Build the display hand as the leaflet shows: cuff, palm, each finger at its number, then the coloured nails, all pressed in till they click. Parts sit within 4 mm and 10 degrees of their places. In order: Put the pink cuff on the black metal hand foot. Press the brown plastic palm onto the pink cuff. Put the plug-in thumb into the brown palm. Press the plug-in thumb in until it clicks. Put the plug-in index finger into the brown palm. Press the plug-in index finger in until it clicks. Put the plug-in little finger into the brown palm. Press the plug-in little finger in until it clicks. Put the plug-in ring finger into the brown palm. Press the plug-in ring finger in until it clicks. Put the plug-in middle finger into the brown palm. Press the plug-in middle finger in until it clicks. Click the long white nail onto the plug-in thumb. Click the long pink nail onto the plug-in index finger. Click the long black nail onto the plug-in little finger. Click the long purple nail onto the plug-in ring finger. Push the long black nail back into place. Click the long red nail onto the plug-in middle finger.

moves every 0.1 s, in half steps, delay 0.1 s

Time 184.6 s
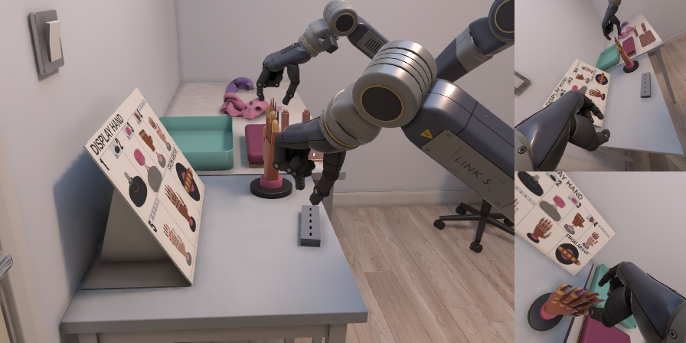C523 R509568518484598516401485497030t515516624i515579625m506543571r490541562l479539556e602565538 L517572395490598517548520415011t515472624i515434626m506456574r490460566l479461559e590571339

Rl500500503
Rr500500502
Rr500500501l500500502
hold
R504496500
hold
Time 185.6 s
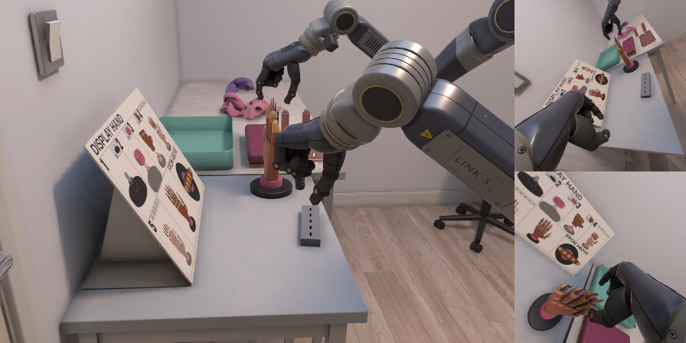C523 R509566518484598516401485497032t515514624i515579625m506544574r490540566l478539560e601565538 L517572395490598517548520415011t515472624i515434626m506456574r490460566l479461559e590571339

R511472504e496482511
R522456510e497478518
R537442522e502476522
R549436533e509476527
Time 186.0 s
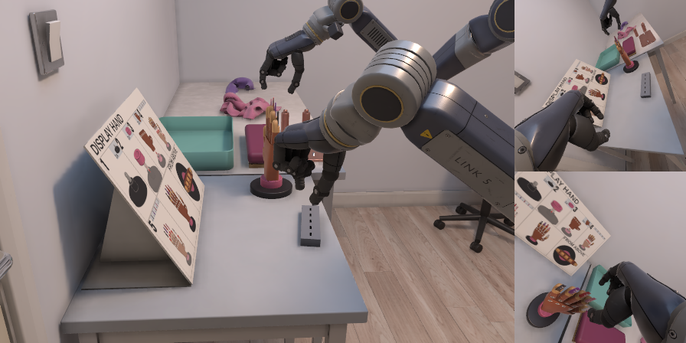C523 R514557520484597516401484497032t515514624i515579625m506544574r490540566l478539560e601560542 L517572395490598517548520415011t515472624i515434626m506456574r490460566l479461559e590571339

R559434543e517474530
R560436546e519474530
R555440546e517474528
R545452538e515478523
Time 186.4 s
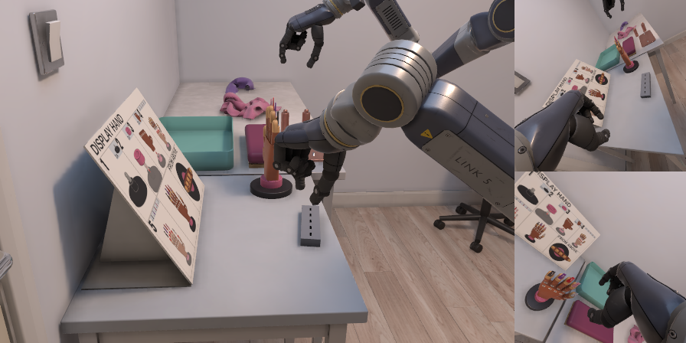C523 R526544529484597516401484497032t515514624i515579625m506544574r490540566l478539560e605555548 L517572395490598517548520415011t515472624i515434626m506456574r490460566l479461559e590571339

R531468525
R517484513
R507494505
hold
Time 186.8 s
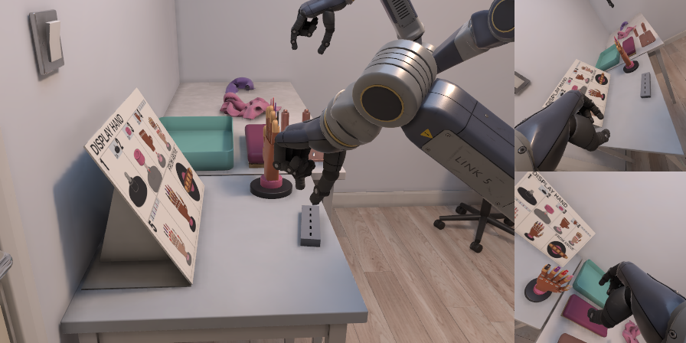C523 R530539533484598515401484497032t515514624i515579625m506544574r490540566l478539560e607553550 L517572395490598517548520415011t515472624i515434626m506456574r490460566l479461559e590571339

hold
hold
hold
hold
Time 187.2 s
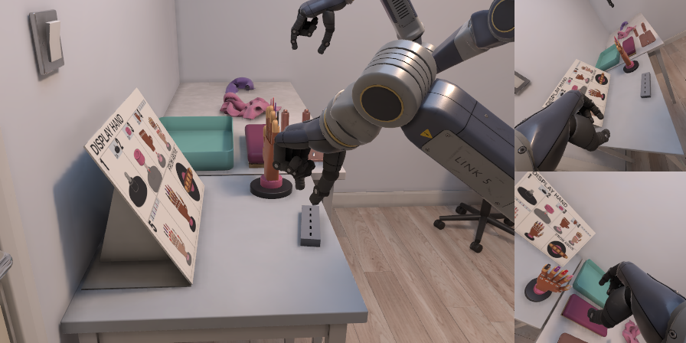C523 R530539533484598515401485497032t515514624i515579625m506544574r490540566l478539560e607553550 L517572395490598517548520415011t515472624i515434626m506456574r490460566l479461559e590571339

hold
hold
hold
hold
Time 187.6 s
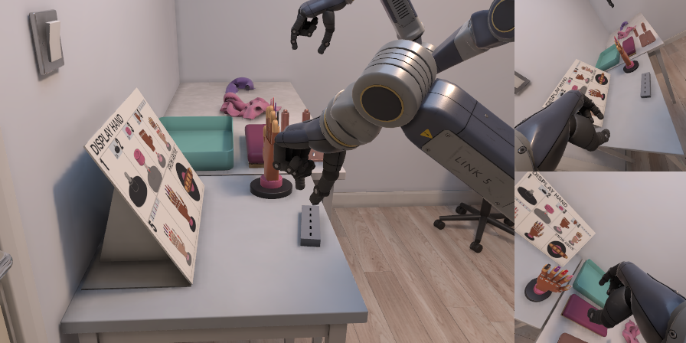C523 R530539533484598515401485497032t515514624i515579625m506544574r490540566l478539560e607553550 L517572395490598517548520415011t515472624i515434626m506456574r490460566l479461559e590571339

done
